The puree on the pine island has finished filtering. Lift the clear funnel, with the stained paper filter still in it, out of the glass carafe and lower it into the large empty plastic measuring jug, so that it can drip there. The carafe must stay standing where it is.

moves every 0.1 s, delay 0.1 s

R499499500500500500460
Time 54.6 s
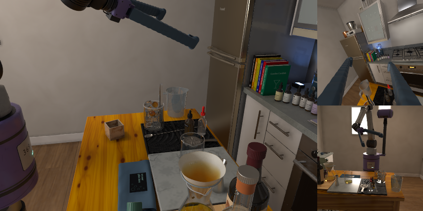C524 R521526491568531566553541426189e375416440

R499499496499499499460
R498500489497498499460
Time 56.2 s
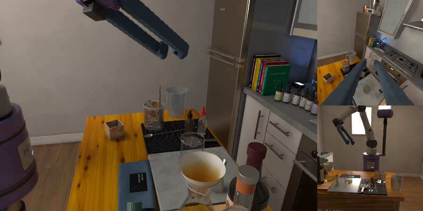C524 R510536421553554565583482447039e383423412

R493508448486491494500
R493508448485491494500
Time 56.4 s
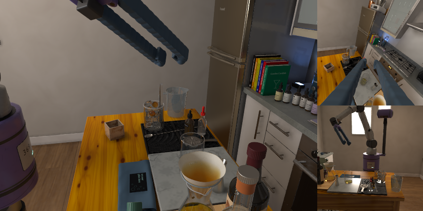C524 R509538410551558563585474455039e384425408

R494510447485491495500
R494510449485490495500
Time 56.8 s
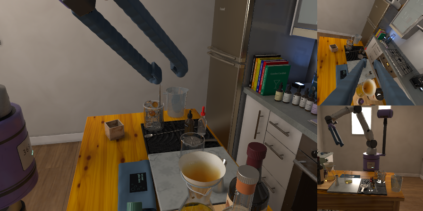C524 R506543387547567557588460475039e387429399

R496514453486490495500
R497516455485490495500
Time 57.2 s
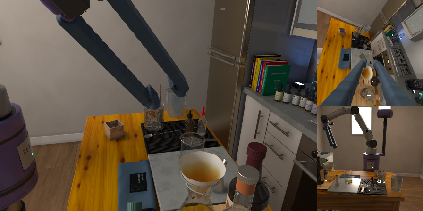C524 R504550368543575550587450499039e391434391

R501523467485489496500
R502526473485489496500
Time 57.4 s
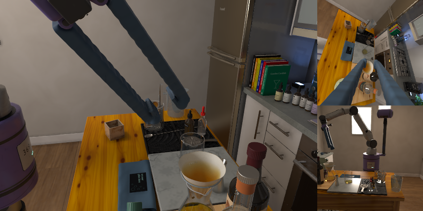C524 R504555361542578546585448511039e393436388

R505529479485489496500
R507533485486489496500
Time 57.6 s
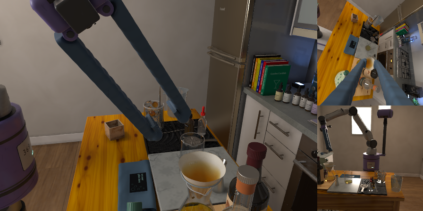C524 R505562356540581542581447524039e395438387

R509537493487489497500
R510538500487489498500
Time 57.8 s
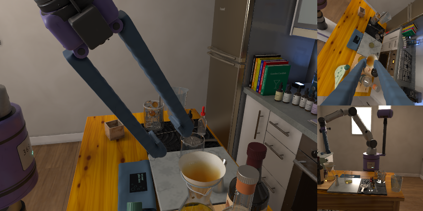C524 R507568354539583539578448533039e396439387

R510534504488490498500
R509528507490492498500
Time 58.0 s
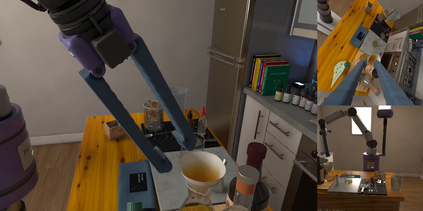C524 R510578355537586534573450546039e401441388

R507521506493495498500
R505514505495496499500
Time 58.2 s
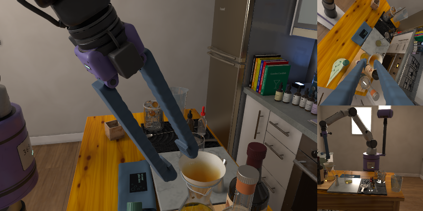C524 R511582356537587532571452551039e402441389

R502506503
hold
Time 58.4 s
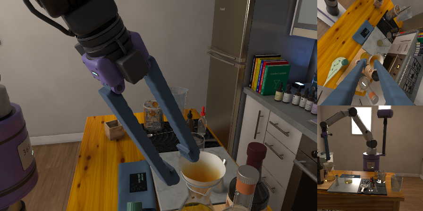C524 R513585357536588530569453555039e404441390

R499499500499500500500
hold
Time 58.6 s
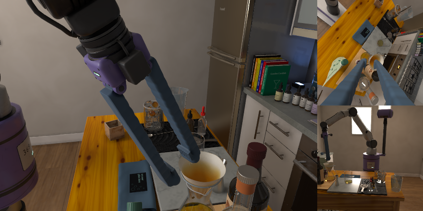C524 R512585357536588530569453555039e404441390

hold
R501501500
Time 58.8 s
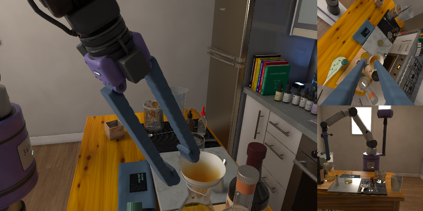C524 R513585357536588529569453555039e403441390

R503505501500500499497
R506512502499500499500
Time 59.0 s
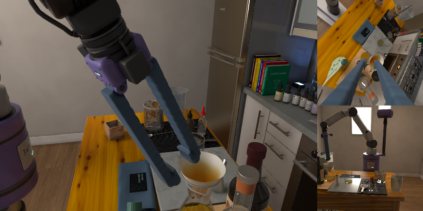C524 R513587357537588529569453555036e404441390

R509519504499500499497
R510521506499500499500
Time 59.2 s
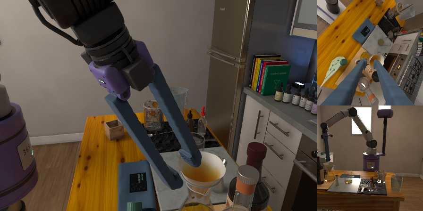C524 R515591358537588529569453556033e406443390

R509520505499500500497
R506516505
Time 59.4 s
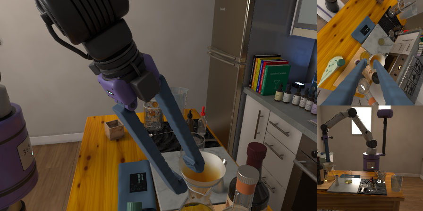C524 R517596359537589528569454556030e409445389

R505513505499500500497
R504509504
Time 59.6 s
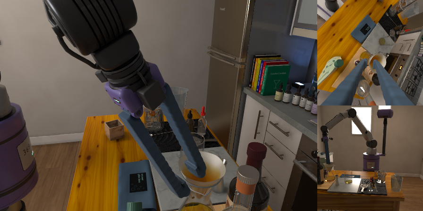C524 R518598360536589528569454556027e410446389

R502506502500501499500
R501503501
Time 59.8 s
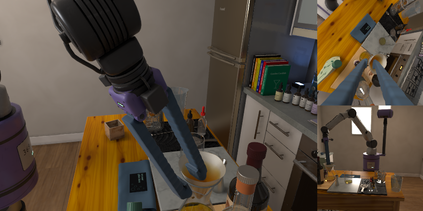C524 R519601361537589528569454556027e411447389

hold
hold
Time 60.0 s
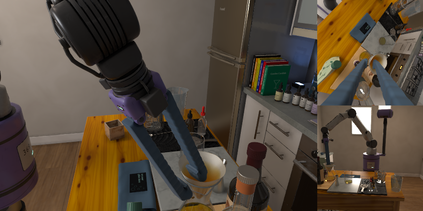C524 R520601361537588528569453556027e411447389

R499499500500500500472
hold
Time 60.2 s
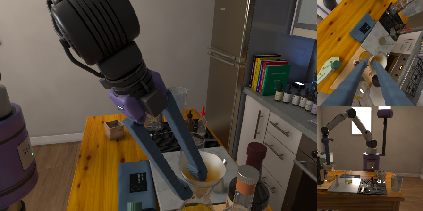C524 R520601361537589528569453556020e411447389

hold
hold
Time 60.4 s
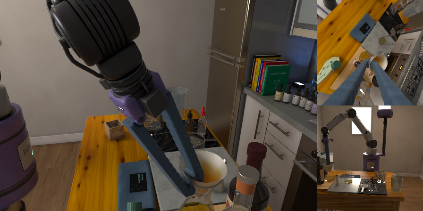C524 R519601361537588528569453556003e411447389

hold
hold
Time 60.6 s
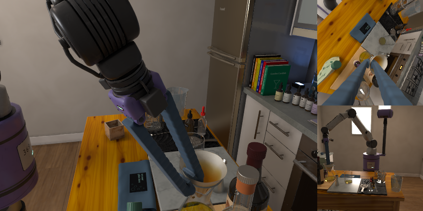C524 R519601361537589528569454556003e411447389

R500498500
hold
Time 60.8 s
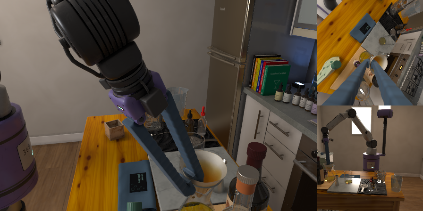C524 R519601361537589528569454556003e411447389

R500497500
hold
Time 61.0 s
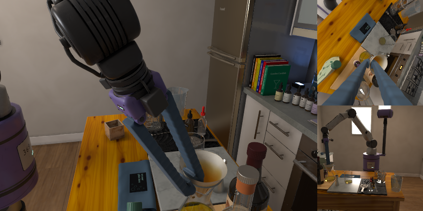C524 R520601361537589528569454556003e411447389

R499497500
hold
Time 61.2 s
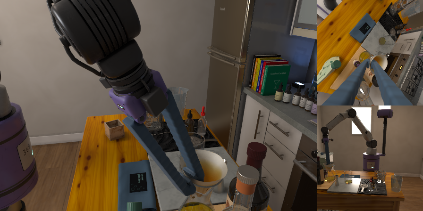C524 R520601361537589528569454556003e411446389

hold
hold
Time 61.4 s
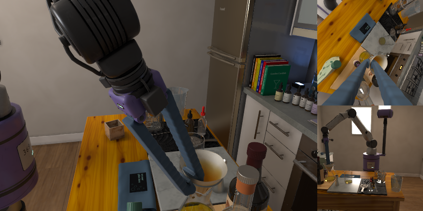C524 R520600361537589528569454556003e411446389

R500494500
R500489500
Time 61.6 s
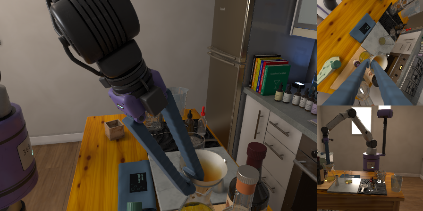C524 R520600361537589528569453556003e411446389

R499481500
R499475500
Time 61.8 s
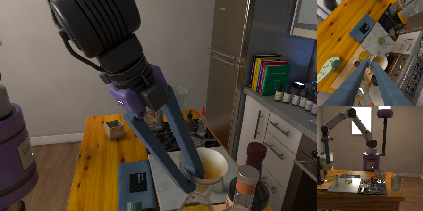C524 R520598361537589528569454556003e411446390

R499466500
R499460501
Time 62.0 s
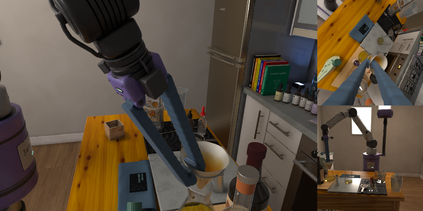C524 R520590361537589528569454556003e408443392

R499454506
R499451513
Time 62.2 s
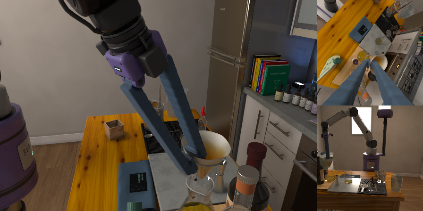C524 R520581362537589527569454556003e405439395

R500454525500499500500
R501462536501498500500
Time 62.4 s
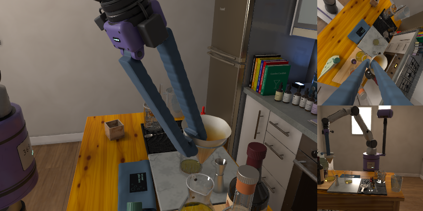C524 R520571367537589527569454556003e402435400

R501474544501498500500
R502484549501497500500
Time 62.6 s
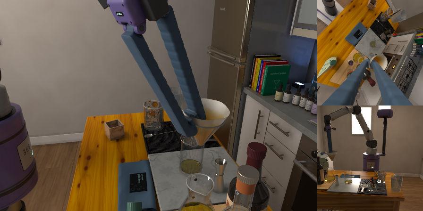C524 R520565376537589527568454557003e399432406

R501491552501497500500
R502496553501497500500
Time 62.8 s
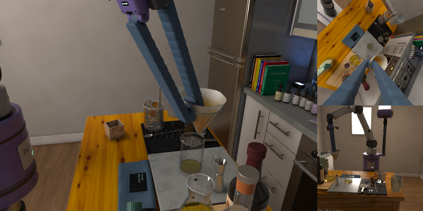C524 R521563387536589528567454559003e397429412

R502498553501496500500
R501499553502496500500
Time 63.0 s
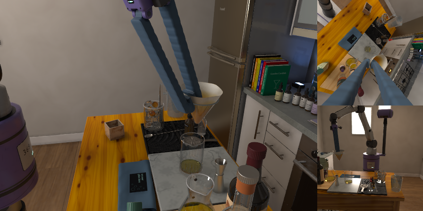C524 R521563399536589528566455560003e396427417

R502498553502496500500
R501498554502496500500
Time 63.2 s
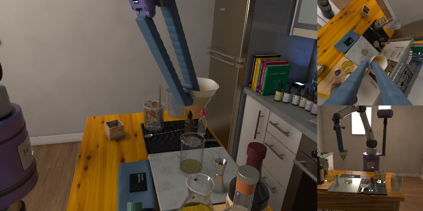C524 R522563407535589529565454561003e396426420

R501498554501495500500
R502498553501495499500
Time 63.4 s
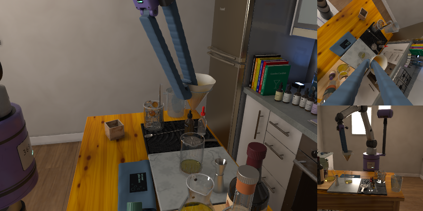C524 R523563422534589531562455564003e395425427

R502499553502495500500
R502499553502496500500
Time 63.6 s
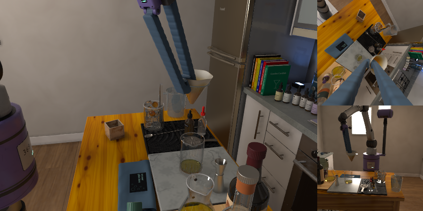C524 R523563433533589532560455566003e395424431

R502498553501496500500
R501498553501496499500
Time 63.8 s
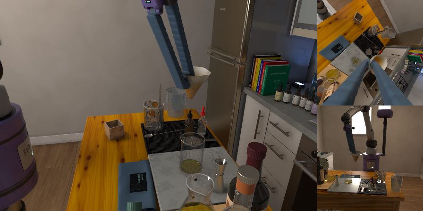C524 R524563445531589532558455568003e395423435

R501498553502496499500
R502498553502496500500
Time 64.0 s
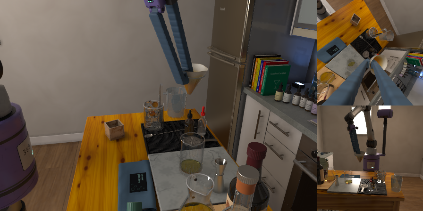C524 R524563456531589533556455569003e395423439

R502498553501496501500
R502499553499496501500
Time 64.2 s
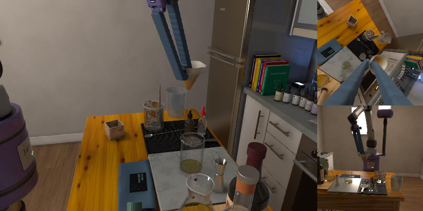C524 R525563468529590534555456571003e396423443

R501501553497497502500
R500502553495498504500
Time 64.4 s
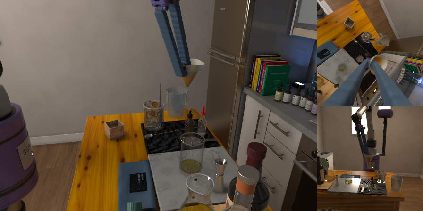C524 R526564479527591531554459573003e398424448

R500505552493499505500
R500508552493499506500
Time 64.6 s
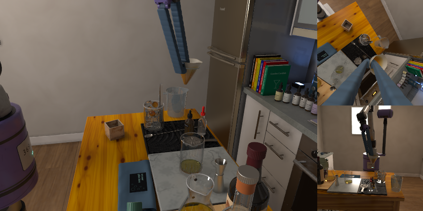C524 R526565491523594526555466576003e401425455

R500511551493499506500
R500514550493500505500
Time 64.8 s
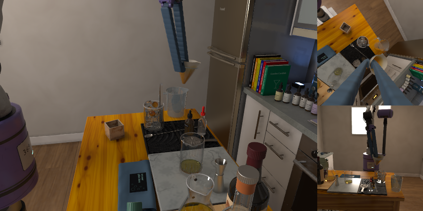C524 R526567502518596520556474578003e407429462

R500517549493500504500
R499519547494500504500
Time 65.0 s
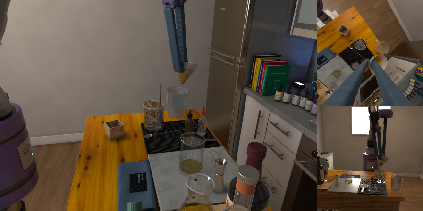C524 R526571513514598513557481580003e412433471

R498519541497500503500
R498518533499500501500
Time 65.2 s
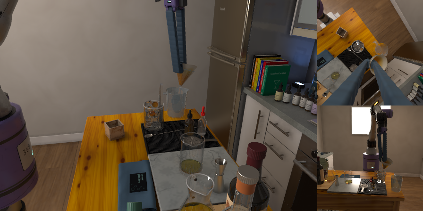C524 R526576522511599509558486580003e417438478

R498512523500500500500
R498507514
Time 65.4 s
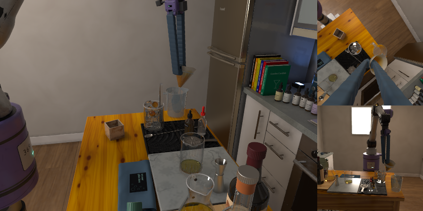C524 R526579528511599508558487580003e419440481

R499503507
hold
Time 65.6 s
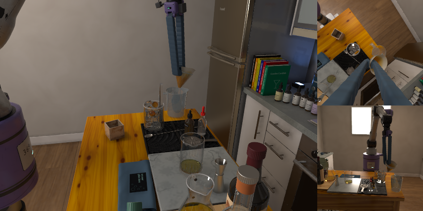C524 R526581529511599508558487580003e419440482

hold
hold
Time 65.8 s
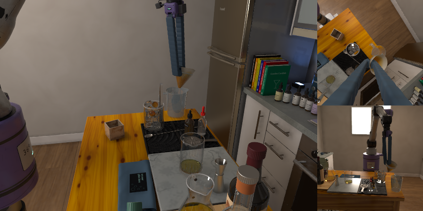C524 R526581529511599509558486580003e419440482

hold
hold
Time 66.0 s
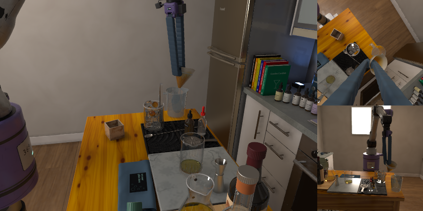C524 R526581529511599509558486580003e419440482

hold
R498498499
